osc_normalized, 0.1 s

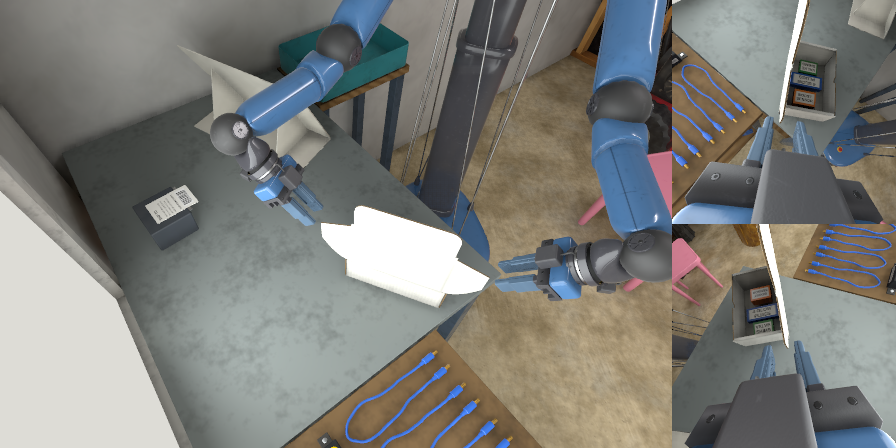R 673 -261 1071, 0 66 -75, 100 -4 -3, 30. L 688 137 1069, -4 -65 -75, -100 4 2, 30. Base. Camera 1124 -42 1720, -55 -20 -81, -34 94 0

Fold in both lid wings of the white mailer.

[0.007, 0.031, -0.033, 0.000, 0.000, 0.000, 0.37, 0.003, -0.023, -0.030, 0.000, 0.000, 0.000, 0.35, 0.000, 0.000, 0.000]
